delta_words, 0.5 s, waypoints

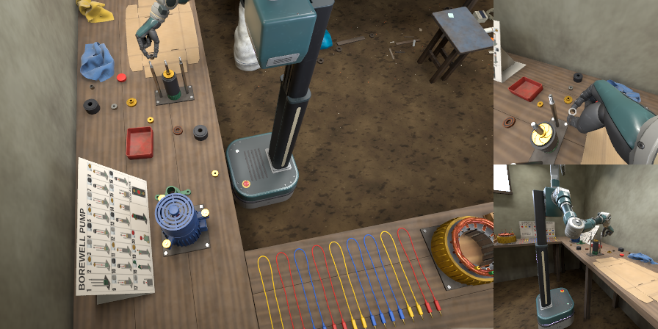R -355 1032 975, 11 86 -49, -98 0 -22, 6, tips 16 31 125, 16 58 126, 7 45 63, -10 43 56, -22 41 51. Base. Camera 2036, 2 90 43, 100 -3 0

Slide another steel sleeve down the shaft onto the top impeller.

R right 57 up 51 near 6 tipaway 0 close 6t501513496i502487495m500500500r500500500l500500500 B500500500
